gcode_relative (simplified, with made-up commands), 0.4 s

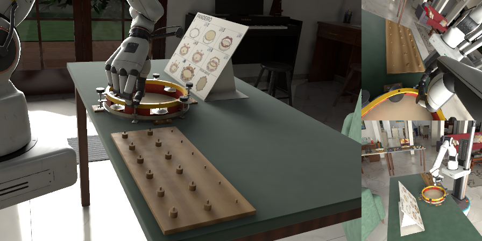R 496 166 56, 1 -1 -100, -85 -53 0, 4, tips 22 50 154, 26 89 156, 9 61 92, -14 58 83, -30 58 75. Base. Camera -70 -664 426, 62 69 -38, 76 -65 6

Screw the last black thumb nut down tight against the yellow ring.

G91 G1 X0.8 Y-3.4 Z0.0 A-0.3 B0.0 C-8.8 S0.0
M100 (middle) 0.0 2.3 -2.7
M100 (ring) -1.0 1.7 -1.5
M100 (little) -0.4 0.5 -1.1
